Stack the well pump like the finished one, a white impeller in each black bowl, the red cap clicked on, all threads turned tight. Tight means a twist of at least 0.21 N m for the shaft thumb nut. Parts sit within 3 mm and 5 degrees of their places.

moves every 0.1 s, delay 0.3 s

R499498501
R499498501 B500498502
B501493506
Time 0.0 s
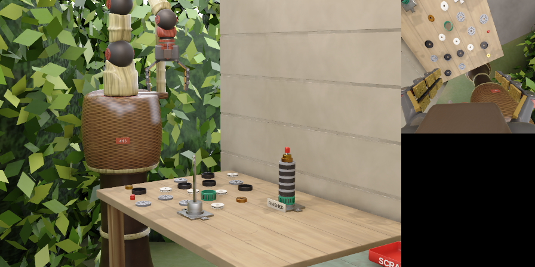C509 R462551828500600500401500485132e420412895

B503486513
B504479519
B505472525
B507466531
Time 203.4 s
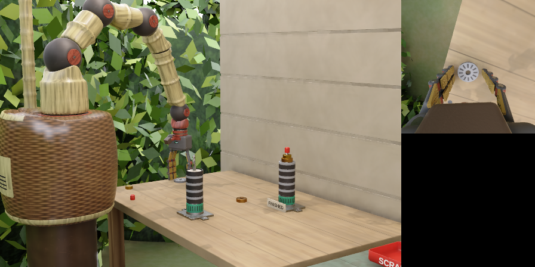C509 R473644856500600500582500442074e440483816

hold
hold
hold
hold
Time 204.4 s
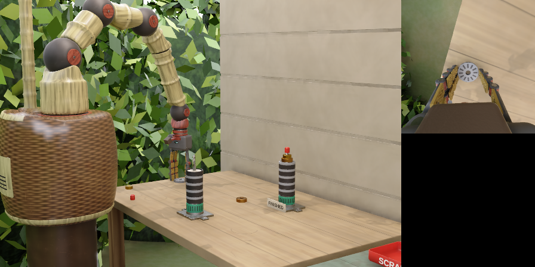C509 R473644856500600500582500442055e440483816

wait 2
R500490496
R500481492
R502470479
R504465465
R506466454500500500500
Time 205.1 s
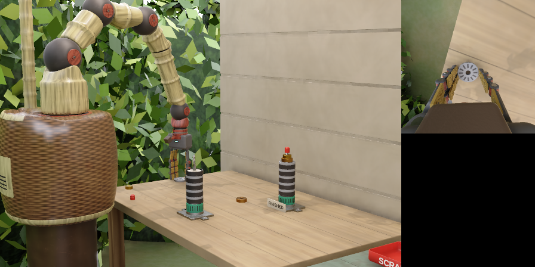C509 R474642855500600500582500442055e440482816

R507472449
R507475448
R507476447
R507477447
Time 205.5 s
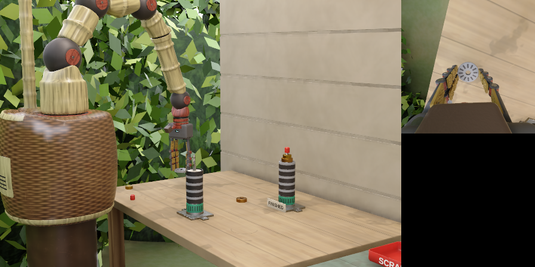C509 R475629840500600501582500443055e440468806

R507477447
R507477446
R507476446
R507476446
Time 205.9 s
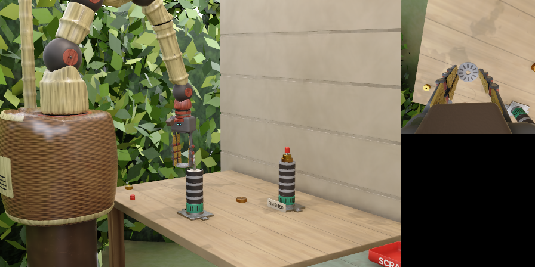C509 R478619818500600501582501443055e442456792

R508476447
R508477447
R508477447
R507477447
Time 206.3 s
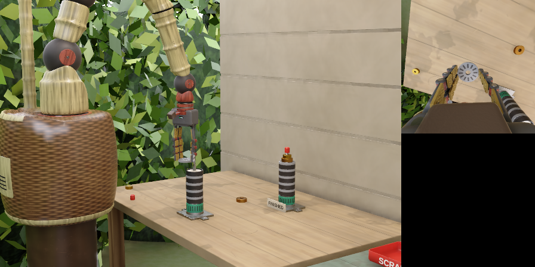C509 R481609795500600501582501443055e441446776

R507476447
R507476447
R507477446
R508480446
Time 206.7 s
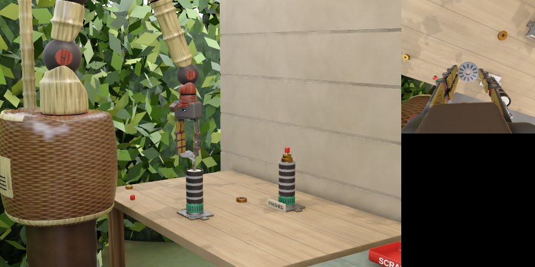C509 R484600773500600501582501443055e439438761

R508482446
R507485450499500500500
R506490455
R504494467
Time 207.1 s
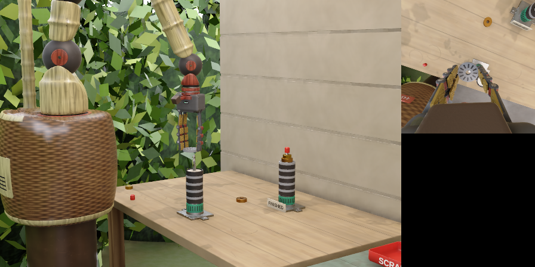C509 R487591750500600501582501443053e435432747

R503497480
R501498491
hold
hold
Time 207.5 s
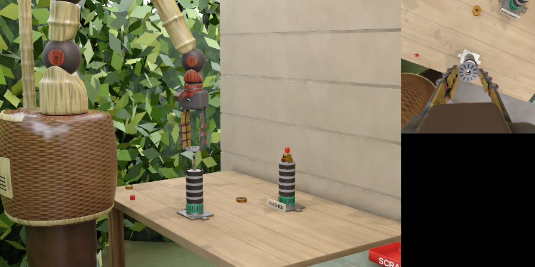C509 R489588733500600501582501443053e433430737

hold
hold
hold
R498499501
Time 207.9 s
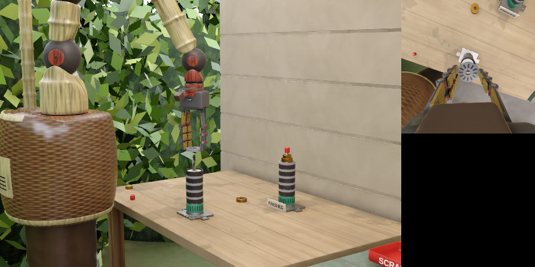C509 R490588731500600500582500443053e434430737

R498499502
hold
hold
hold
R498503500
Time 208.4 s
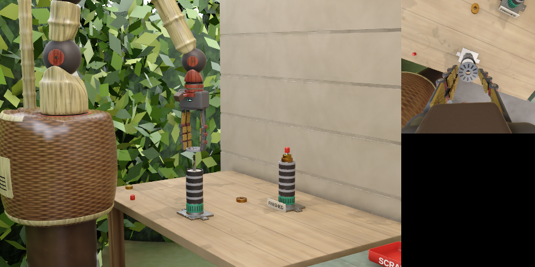C509 R490588732500600500582500443053e434431737

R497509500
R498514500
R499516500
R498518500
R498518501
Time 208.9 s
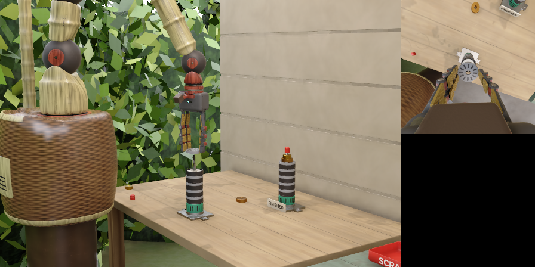C509 R489590732500600500582500443053e435432737

R498516501
R498513500
R498511500
R498509500500500500513
